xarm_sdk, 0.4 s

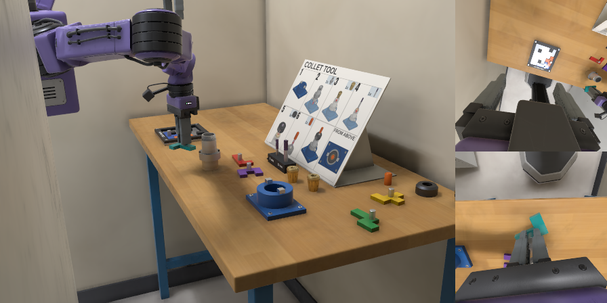R 388 -192 963, 0 -1 -100, -4 100 -1, 12. L 542 240 1273, 0 0 -100, 0 -100 0, 94. Base. Camera -38 -1352 1333, 41 85 -32, 90 -44 -4
right.set_servo_cartesian([387.9, -192.1, 962.8, -179.3, 0.0, -177.4])
right.set_gripper_position(106)
left.set_servo_cartesian([541.7, 239.6, 1272.6, -179.9, -0.2, 0.1])
left.set_gripper_position(850)
base.move(0.0, 0.0, 0.0)

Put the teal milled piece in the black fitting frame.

right.set_servo_cartesian([416.1, -84.6, 962.4, -180.0, 0.0, -189.4])
right.set_gripper_position(0)
left.set_servo_cartesian([541.4, 239.5, 1272.6, -180.0, -0.2, 0.1])
